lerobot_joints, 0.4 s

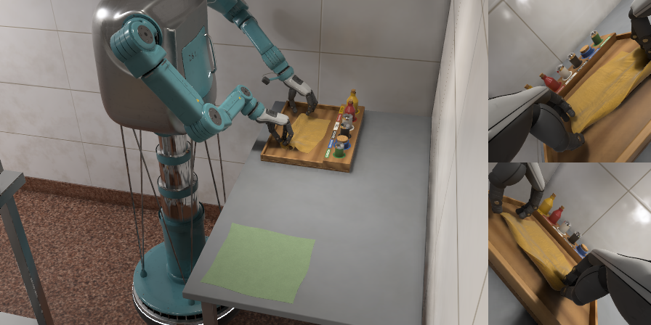R joints 37 -1 -93 82 -15 -78 89, 368 101 32, 21 3 -98, 97 14 21, 0, tips 13 40 123, 22 49 125, 4 52 124. L joints 11 61 -50 110 10 -40 59, 390 306 41, 6 -1 -100, -99 12 -6, 35, tips 15 -22 125, 21 -72 126, 4 -72 125. Torso joints 457. Base. Camera 773 -1600 1147, -25 78 -57, 96 28 -3
{"right_j1.pos": 37.3, "right_j2.pos": -1.1, "right_j3.pos": -93.4, "right_j4.pos": 82.1, "right_j5.pos": -14.5, "right_j6.pos": -78.2, "right_j7.pos": 89.3, "right_grip.pos": 0, "right_thumb_x.pos": 13.3, "right_thumb_y.pos": 40.0, "right_thumb_z.pos": 123.5, "right_index_x.pos": 21.8, "right_index_y.pos": 49.3, "right_index_z.pos": 125.3, "right_middle_x.pos": 3.8, "right_middle_y.pos": 51.5, "right_middle_z.pos": 123.9, "left_j1.pos": 11.5, "left_j2.pos": 61.1, "left_j3.pos": -49.8, "left_j4.pos": 109.8, "left_j5.pos": 9.9, "left_j6.pos": -40.4, "left_j7.pos": 59.5, "left_grip.pos": 37, "left_thumb_x.pos": 15.0, "left_thumb_y.pos": -21.8, "left_thumb_z.pos": 124.7, "left_index_x.pos": 21.2, "left_index_y.pos": -71.7, "left_index_z.pos": 125.6, "left_middle_x.pos": 3.8, "left_middle_y.pos": -72.1, "left_middle_z.pos": 125.1, "t1.pos": 456.9, "forward.pos": 0.0, "left.pos": 0.0, "turn_left.pos": 0.0}

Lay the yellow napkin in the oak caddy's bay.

{"right_j1.pos": 37.3, "right_j2.pos": -1.2, "right_j3.pos": -93.4, "right_j4.pos": 82.0, "right_j5.pos": -14.5, "right_j6.pos": -78.1, "right_j7.pos": 89.3, "right_grip.pos": 0, "right_thumb_x.pos": 18.3, "right_thumb_y.pos": 64.0, "right_thumb_z.pos": 112.5, "right_index_x.pos": 18.6, "right_index_y.pos": 30.0, "right_index_z.pos": 116.5, "right_middle_x.pos": 4.5, "right_middle_y.pos": 45.6, "right_middle_z.pos": 120.8, "left_j1.pos": 10.6, "left_j2.pos": 58.8, "left_j3.pos": -50.0, "left_j4.pos": 106.3, "left_j5.pos": 8.0, "left_j6.pos": -38.5, "left_j7.pos": 59.4, "left_grip.pos": 37, "left_thumb_x.pos": 15.2, "left_thumb_y.pos": -21.3, "left_thumb_z.pos": 124.6, "left_index_x.pos": 21.2, "left_index_y.pos": -71.9, "left_index_z.pos": 125.7, "left_middle_x.pos": 3.9, "left_middle_y.pos": -72.2, "left_middle_z.pos": 125.0, "t1.pos": 456.8, "forward.pos": 0.0, "left.pos": 0.0, "turn_left.pos": 0.0}
